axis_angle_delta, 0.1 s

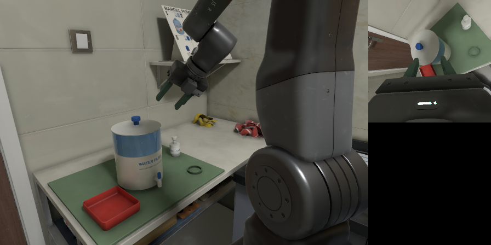R 505 -54 301, 62 30 -72, -18 -85 -50, 56. Camera -67 288 439, 78 -54 -30, -57 -82 -1

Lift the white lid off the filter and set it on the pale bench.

position: 1.7 1.7 -0.2; rotation: -0.87 -0.03 0.49 9.2
